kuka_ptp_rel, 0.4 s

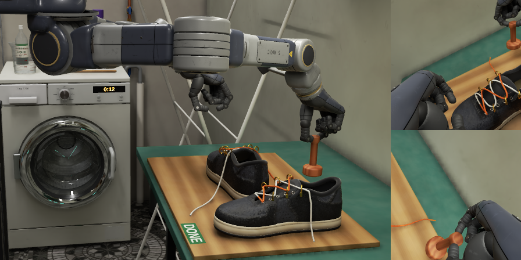R joints 41 94 -99 75 92 -45 7, 626 -168 160, 0 0 -100, 87 49 0, 8, tips 17 30 107, 18 62 108, 6 43 68, -10 40 60, -21 40 54. L joints 45 80 -89 124 43 -76 86, 448 70 178, 8 -25 -96, -100 -1 -8, 9, tips 18 -30 106, 18 -64 108, 6 -43 74, -10 -41 66, -22 -39 60. Torso joints 583. Base. Camera 68 -1384 526, 22 94 -25, 98 -22 3

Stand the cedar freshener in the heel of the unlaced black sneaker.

R: PTP_REL {A1 3.96, A2 5.95, A3 6.55, A4 13.89, A5 -6.07, A6 -7.44, A7 17.59}
R: GRIP(0.0)
R: SET_middle({middle_x 1.0, middle_y 0.0, middle_z -2.4})
R: SET_ring({ring_x 0.1, ring_y 0.9, ring_z -1.1})
R: SET_little({little_x -0.1, little_y 0.7, little_z -1.1})
L: PTP_REL {A1 -0.03, A2 -0.11, A3 -0.16, A4 -0.12, A5 -0.15, A6 0.11, A7 -0.02}
L: GRIP(8.8)
